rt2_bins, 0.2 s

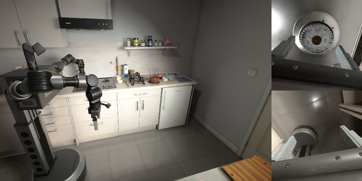R 564 -386 1077, 0 0 -100, 0 -100 0, 110. L 179 882 968, 0 0 -100, 12 99 0, 102. Base. Camera 709 -1122 1618, 13 91 -40, 99 -14 1

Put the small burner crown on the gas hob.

0 128 128 128 128 128 128 0 112 124 148 128 128 132 80 128 128 128
